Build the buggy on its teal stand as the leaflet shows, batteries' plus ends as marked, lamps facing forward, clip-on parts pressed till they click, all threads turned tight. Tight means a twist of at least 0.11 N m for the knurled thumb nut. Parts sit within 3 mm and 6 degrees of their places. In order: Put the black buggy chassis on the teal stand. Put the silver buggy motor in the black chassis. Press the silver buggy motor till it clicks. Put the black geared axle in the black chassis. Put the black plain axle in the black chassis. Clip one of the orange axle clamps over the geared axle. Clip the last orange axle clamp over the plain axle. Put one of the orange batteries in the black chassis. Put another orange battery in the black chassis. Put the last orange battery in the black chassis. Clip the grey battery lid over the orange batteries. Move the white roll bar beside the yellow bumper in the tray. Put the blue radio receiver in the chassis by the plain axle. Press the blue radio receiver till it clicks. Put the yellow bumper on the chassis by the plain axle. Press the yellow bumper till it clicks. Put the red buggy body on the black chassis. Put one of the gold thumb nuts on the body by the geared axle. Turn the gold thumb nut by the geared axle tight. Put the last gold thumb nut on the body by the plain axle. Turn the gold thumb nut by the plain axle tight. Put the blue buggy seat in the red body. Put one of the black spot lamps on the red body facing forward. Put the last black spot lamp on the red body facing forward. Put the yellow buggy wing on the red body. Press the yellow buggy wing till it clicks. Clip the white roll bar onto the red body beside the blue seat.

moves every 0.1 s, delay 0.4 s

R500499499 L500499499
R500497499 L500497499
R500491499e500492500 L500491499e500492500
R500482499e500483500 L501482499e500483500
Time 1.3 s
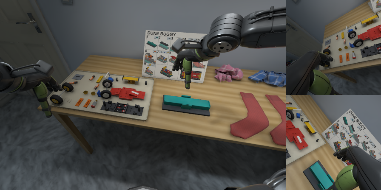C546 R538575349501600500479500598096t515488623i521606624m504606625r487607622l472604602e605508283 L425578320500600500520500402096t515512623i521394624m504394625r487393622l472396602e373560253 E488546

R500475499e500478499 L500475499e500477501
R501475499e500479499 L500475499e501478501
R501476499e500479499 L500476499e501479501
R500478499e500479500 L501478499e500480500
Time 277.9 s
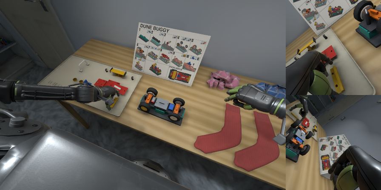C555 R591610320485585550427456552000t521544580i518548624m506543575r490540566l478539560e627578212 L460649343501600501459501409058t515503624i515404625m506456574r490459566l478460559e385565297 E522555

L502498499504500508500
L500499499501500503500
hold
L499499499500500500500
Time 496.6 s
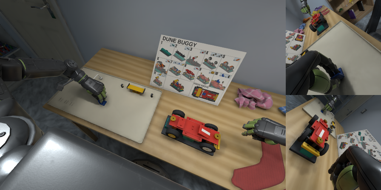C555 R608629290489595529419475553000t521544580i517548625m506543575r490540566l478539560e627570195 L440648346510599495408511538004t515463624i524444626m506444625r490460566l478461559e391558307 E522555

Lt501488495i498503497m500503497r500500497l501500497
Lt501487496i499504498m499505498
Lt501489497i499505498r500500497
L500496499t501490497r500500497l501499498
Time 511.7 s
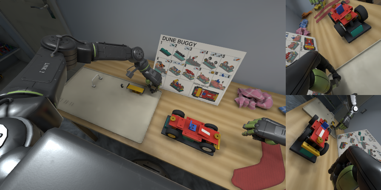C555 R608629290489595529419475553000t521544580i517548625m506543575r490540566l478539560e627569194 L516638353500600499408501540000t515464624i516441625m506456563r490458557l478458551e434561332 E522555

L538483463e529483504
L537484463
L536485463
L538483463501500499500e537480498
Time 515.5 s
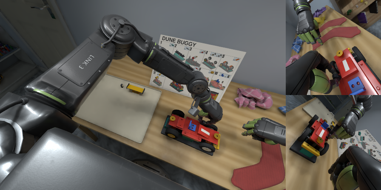C555 R607629290489595529419475553000t521544580i517548625m506543575r490540566l478539560e626570195 L568630303499600497409500541001t515464624i516441625m506455562r490458556l478458551e481547329 E522555

Lt500503500i500497500r500501500
Lt500505500i499495500
L498497500
L499493499t500504500m500501503r500501502l500501502
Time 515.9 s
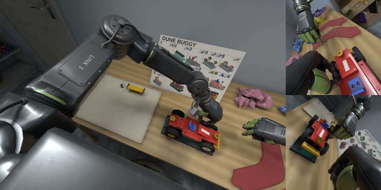C555 R607629290489595529419474553000t521544580i517548625m506543575r490540566l478539560e626570195 L568630303499600497409500541002t515464624i516441625m506455562r490457556l478458551e481547329 E522555

L499488499i500499500m500501504r500501504l500501503e501491499
L499483499m500501508l501502506e500487499
L499480499r500501506l500501504
L499486499m500500504
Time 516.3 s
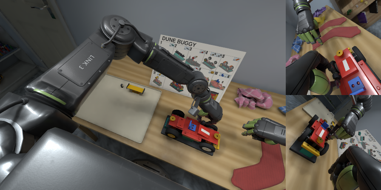C555 R607629290489595529419474553000t521544580i517548625m506543575r490540566l478539560e626570195 L568630304499600497409500540008t515469624i515436625m506455562r490458556l478458551e480546329 E522555

Lm500500502r500500504l500500502
Lm500500502r500500502
Lr500500502
L497499501m500500503l501501502
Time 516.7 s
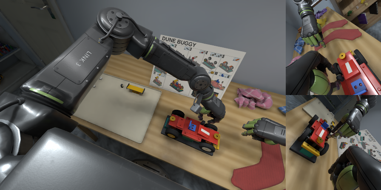C555 R607629290489595529419474553000t521544580i517548625m506543575r490540566l478539560e626570195 L568623303499600498409500540010t515471624i515435625m507456570r490460562l478460556e480541329 E522555

L488497507501500500500l500500501
L477496514502499499500l500500501
L466498522502499499500l500500501
L458501527502499499500e461499510
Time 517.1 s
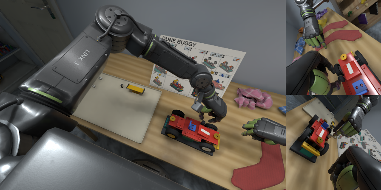C555 R607629290489595529419474553000t521544580i517548625m506543575r490540566l478539560e626570195 L567623304499600498409500540010t515471624i515435625m507457573r490460566l479461558e479542329 E522555

L455504529502499499500e458499508
L455504529503499499500
L455505529503499499500
L456505530503499499500
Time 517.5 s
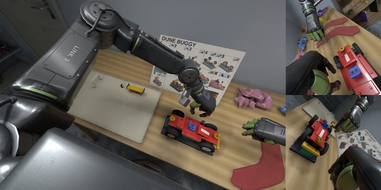C555 R607629290489595529419474553000t521544580i517548625m506543575r490540566l478539560e626570195 L555622313500600500408500539010t515471624i515435625m507457574r490460566l478461559e466540333 E522555

L455505530e457512499
L455505529502499500500e459510496
L456505530503499499500e458509493
L455506529503499499500e460513491
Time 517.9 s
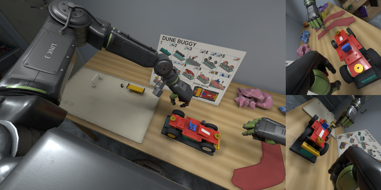C555 R607628290489595529419474553000t521544580i517548625m506543575r490540566l478539560e626569195 L536624326502600505407500538010t515471624i515435625m507457574r490460566l478461560e446542335 E522555

L455505529503499499500e462512489
L455506530503499500500e466510488
L456506530503499500500e471509489
L456506530503499499500e473510487
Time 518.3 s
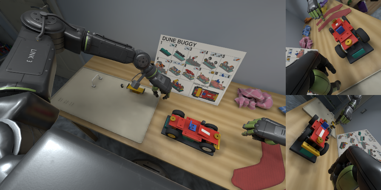C555 R608629290489595529419474553000t521544580i517548625m506543575r490540566l478539560e627570194 L515628341503600509407500536010t515471624i515435625m507457574r490460566l478461560e428547332 E522555

L456506529e477510488
L455506529502499500500e481509489
L455506530503499499500e484508490
L456506529503499499500
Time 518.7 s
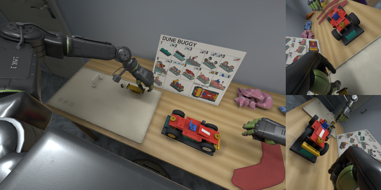C555 R608629290489595529419474553000t521544580i517548625m506543575r490540566l478539560e627570195 L499630352505599512406500535010t515471624i515435625m507457574r490460566l478461560e414551326 E522555

L458507527503499500500
L462507525503499500500
L472509519
L482511512501500500500
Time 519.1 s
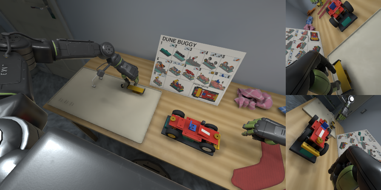C555 R608629290489595529419475553000t521544580i517548625m506543575r490540566l478539560e627570195 L478634367506599516406500533010t515471624i515435625m507457574r490460566l478461560e407556321 E522555

L492507505501500500500
L497502501
hold
hold
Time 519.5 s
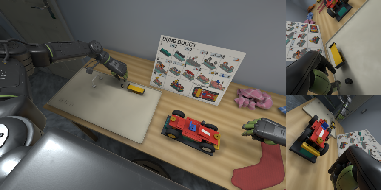C555 R608629290489595529419475553000t521544580i517548625m506543575r490540566l478539560e627570195 L468638375506598518406500533010t515471624i515435625m507457574r490460566l478461560e405559320 E522555

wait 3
L501498499
hold
L500499499
hold
hold
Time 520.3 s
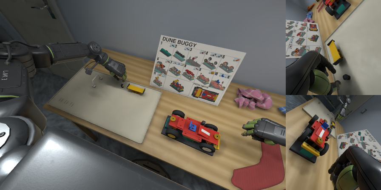C555 R608629290489595529419475553000t521544580i517548625m506543575r490540566l478539560e627570195 L468639375506598519405500533010t515471624i515435625m507457574r490460566l478461560e405560320 E522555

L500507499500501500500
L500515498
L501519498500502499500
L501517498500502499500e508508505
L500514498
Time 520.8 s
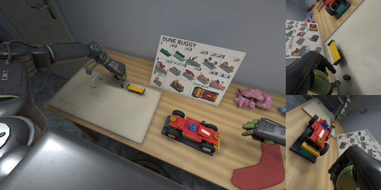C555 R608629290489595529419475553000t521544580i517548625m506543575r490540566l478539560e627570195 L468640375506598519406500533010t515471624i515435625m507457574r490460566l478461560e406560320 E522555

L499509499
L499508499
L500507499
hold
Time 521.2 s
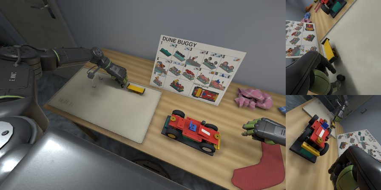C555 R608629290489595529419475553000t521544580i517548625m506543575r490540566l478539560e627570194 L468647374507598518406501535010t515471624i515435625m507457574r490460566l478461560e408563321 E522555

hold
hold
Lt500496500i500504500
hold
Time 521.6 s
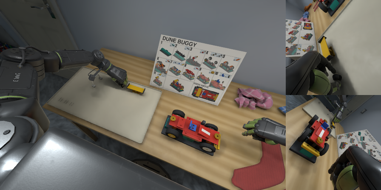C555 R608629290489595529419475553000t521544580i517548625m506543575r490540566l478539560e627570194 L468650374507598518406501535010t515471624i515435625m507457574r490460566l478461560e409565322 E522555

Lt500496500i500504500
Lt500496500i501505500
hold
Lt500497500i501505500
Lt500498499i500503499
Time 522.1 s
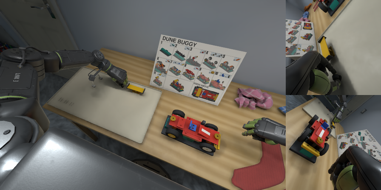C555 R608629290489595529419475553000t521544580i517548625m506543575r490540566l478539560e627570194 L468650374507598518406501535004t515467624i515439625m507457574r490460566l478461560e409565322 E522555

Lt501494498i501506498m500500498r500499498l501500498
Lt501492497i501507497m500500497r500500497
Lt500491497i501508497l501499497
L500498500m500500497r500500497l501500497
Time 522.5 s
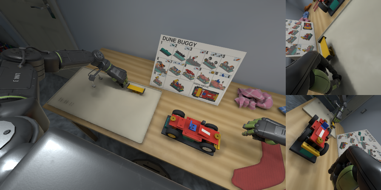C555 R608629290489595529419475553000t521544580i517548625m506543575r490540566l478539560e627570195 L468650374507598518406501535002t515466624i516442626m507457574r490460566l478461560e409565322 E522555

L500495500m500500497r500500497
L500490499t501492498m500500497r500500497l500500498
L499486499
L499482499m500500497r500500497l500500498
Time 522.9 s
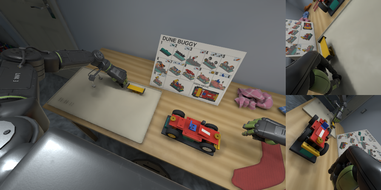C555 R608629290489595529419475553000t521544580i517548625m506543575r490540566l478539560e627570194 L468649374507598518406501535000t515465624i516442625m507456570r490460562l479460556e409565322 E522555

L500477499
L500480499m500500497r500499497l500499498
L500489499
L500497499m500500497l500499498
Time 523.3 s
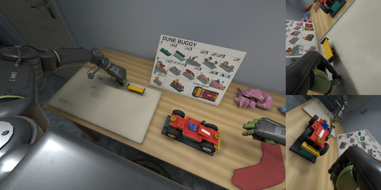C555 R608629290489595529419475553000t521544580i517548625m506543575r490540566l478539560e627570194 L468644374507598518406500535000t515465624i516442625m507456568r490460560l479460554e407562321 E522555

hold
Lm500499498r499499499l500499499
L505495495
L513488487e497490499
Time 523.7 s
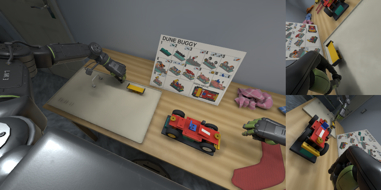C555 R608629290489595529419475553000t521544580i517548625m506543575r490540566l478539560e627570195 L468639374507598518406500535000t515465624i516442625m507456565r491459557l479459552e406560320 E522555

L522484478500501500500r500498499e497487500
L531484470e498488500
L536485465e499490500
L538485464500501500500e503488503
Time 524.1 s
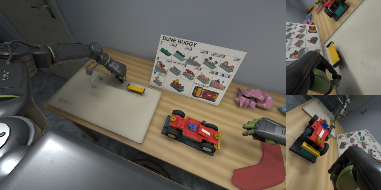C555 R608629290489595529419475553000t521544580i517548625m506543575r490540566l478539560e627570194 L471637372507598518406500535001t515465624i516442625m507455563r490458556l478458551e405559320 E522555

L538488464
L537488464
L537488464
L538489464499501500500e522486513
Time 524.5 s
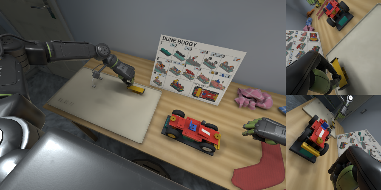C555 R608628290489595529419475553000t521544580i517548625m506543575r490540566l478539560e627569195 L487630356507598518407500537001t515465624i516442625m507455563r490457556l478458551e405553320 E522555

L538490464e528483515
L538490464e529483514
L537491463e533482513
L537490463500501500500e537487513
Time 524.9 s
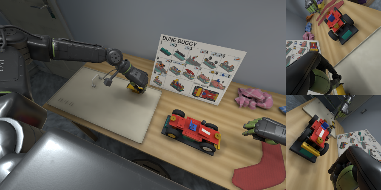C555 R608629290489595529419475553000t521544580i517548625m506543575r490540566l478539560e627570195 L504626341507598518407499538001t515465624i516442625m507455563r490457556l478458551e411549325 E522555

L537490463e536494511
L537491464e538499510
L536493464e541502508
L538491464500500499500e542502507
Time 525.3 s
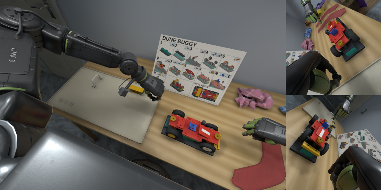C555 R608629290489595529419474553000t521544580i517548625m506543575r490540566l478539560e627570195 L518623328506598518408499539001t515465624i516442625m507455563r490457556l478458551e425541330 E522555

L537494463e543506505
L537492464
L537494464500501500500
L537495464
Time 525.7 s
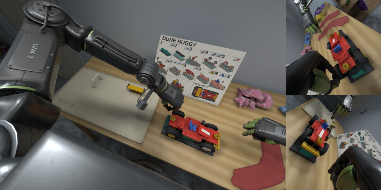C555 R608629290489595529419475553000t521544580i517548625m506543575r490540566l478539560e627569195 L534620312506598518408499539001t515465624i516442625m507455563r490457556l478458551e443541334 E522555

L534497466
L529499471
L521503478e529506493
L512509487
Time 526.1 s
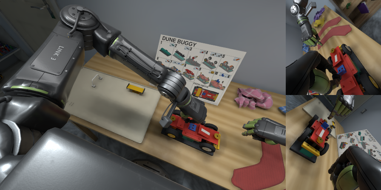C555 R607629290489595529419475553000t521544580i517548625m506543575r490540566l478539560e626569195 L550618297506598518408498540001t515465624i516442625m507455563r490457556l478458551e463544334 E522555

L505510494
hold
L499500499
hold
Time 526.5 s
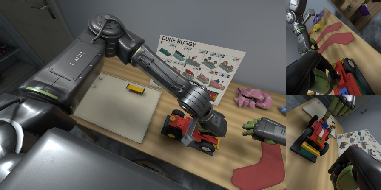C555 R607629290489595529419474553000t521544580i517548625m506543575r490540566l478539560e626570195 L560621287506598518408498540001t515465624i516442625m507455563r490457556l478458551e475548331 E522555

hold
L499499499500501500500
L498499499
L496500499503500499500
L494502498506500498500
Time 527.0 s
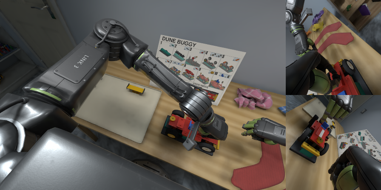C555 R607629290489595529419474553000t521544580i517548625m506543575r490540566l478539560e626570195 L561622286506598518408499540001t515465624i516442625m507455563r490457556l478458551e476550331 E522555

L495508497t502492498
L498513499
L499513500
L499510500
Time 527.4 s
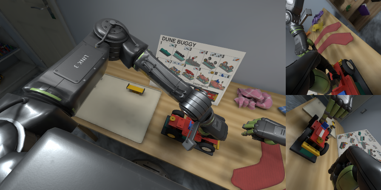C555 R607629290489595529419475553000t521544580i517548625m506543575r490540566l478539560e626570195 L560622286507598521409498541001t515465624i516442625m507455563r490457556l478458551e476550331 E522555

L499505499
hold
hold
hold
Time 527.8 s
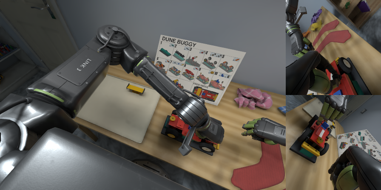C555 R607629290489595529419475553000t521544580i517548625m506543575r490540566l478539560e626570195 L560627286508597523409498541001t516465624i516442625m507455563r490457556l478458551e477555331 E522555

hold
L498500500504500499500
L498500500506500497500
L498501499504500497500
L498502499502500499500
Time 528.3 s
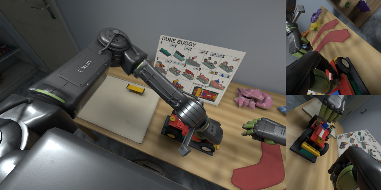C555 R607629290489595529419474553000t521544580i517548625m506543575r490540566l478539560e626570195 L560628286508597523409498541001t516465624i516442625m507455563r490457556l478458551e477555331 E522555

L498503499
L499503499
L499505500
L498505500
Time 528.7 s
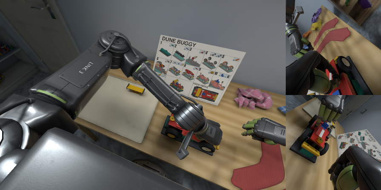C555 R607629290489595529419475553000t521544580i517548625m506543575r490540566l478539560e626570195 L560629286511595529409498541001t516465624i516442625m507455563r490457556l478458551e477557330 E522555

hold
hold
hold
hold
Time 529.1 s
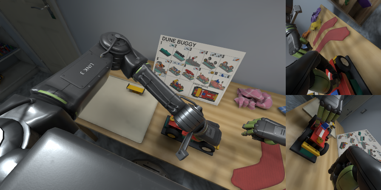C555 R607629290489595529419474553000t521544580i517548625m506543575r490540566l478539560e626570195 L560630286511595529409498541001t517465624i516442625m507455563r490457556l478458551e477559330 E522555

hold
L498500500t499492498
hold
hold
